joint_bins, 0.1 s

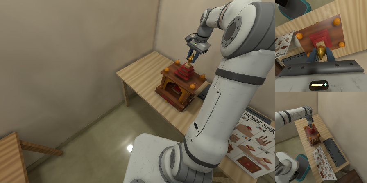R joints 1 25 85 0 70 47, 623 -7 396, 0 0 -100, 75 67 0, 32. Torso joints 537. Base. Camera -5 169 819, 57 15 -81, 26 -97 0

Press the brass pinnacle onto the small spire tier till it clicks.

128 128 128 128 128 128 0 128 128 128 128
